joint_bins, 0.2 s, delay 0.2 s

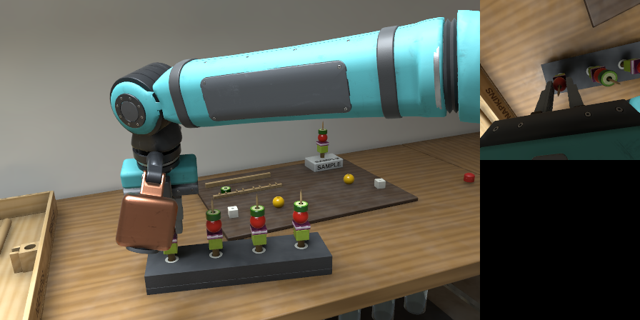R joints -60 7 90 -10 76 -122, 442 583 101, 21 2 -98, 7 -100 0, 25. Base. Camera -182 475 419, 95 -3 -32, -4 -100 -5

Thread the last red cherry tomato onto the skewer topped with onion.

128 128 128 128 128 128 92 128 128 128
